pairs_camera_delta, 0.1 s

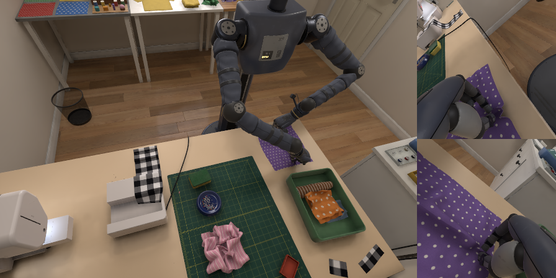R 455 114 1090, -8 58 81, 96 -18 22, 0, tips 16 40 123, 16 55 124, 7 45 63, -10 43 56, -22 42 51. L 396 -54 1206, -7 59 80, 96 -18 22, 0, tips 15 -39 123, 17 -55 123, 7 -45 63, -10 -43 56, -22 -42 51. Base. Camera 1677, 8 -58 -81

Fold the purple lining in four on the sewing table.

R: position x=-1 y=+1 z=+3 thumb thumb_x=+2 thumb_y=+17 thumb_z=-7 index index_x=+3 index_y=-16 index_z=-7 middle middle_x=+0 middle_y=+0 middle_z=+0 ring ring_x=+0 ring_y=+0 ring_z=+0 little little_x=+0 little_y=+0 little_z=+0 | L: position x=+1 y=+2 z=+3 rotation rx=+0.1 ry=+0.1 rz=+0.0 thumb thumb_x=+2 thumb_y=-15 thumb_z=-6 index index_x=+2 index_y=+14 index_z=-6 middle middle_x=+0 middle_y=+0 middle_z=+0 ring ring_x=+0 ring_y=+0 ring_z=+0 little little_x=+1 little_y=+0 little_z=+0 | base forward=+0 left=+0 turn_left=+0.0
